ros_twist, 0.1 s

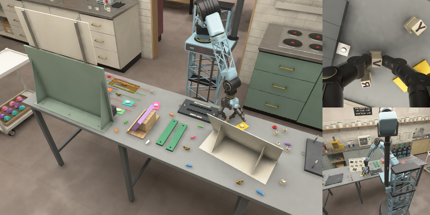R 556 391 34, -4 7 -100, -36 93 8, 12, tips 0 -19 176, 30 106 171, 0 17 178, -30 106 171. Base. Camera 1829 562 1192, -66 -36 -66, -47 88 -1

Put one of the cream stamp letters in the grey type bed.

twist: {linear: {x: 0.002, y: -0.030, z: 0.122}, angular: {x: 0.00, y: 0.00, z: -0.39}}
gripper: {position: 0.000}
thumb: {thumb_x: 0.000, thumb_y: 0.000, thumb_z: 0.000}
index: {index_x: 0.000, index_y: 0.022, index_z: -0.009}
middle: {middle_x: 0.000, middle_y: 0.000, middle_z: 0.000}
ring: {ring_x: 0.000, ring_y: 0.022, ring_z: -0.009}
cmd_vel: {linear: {x: 0.000, y: 0.000}, angular: {z: 0.00}}
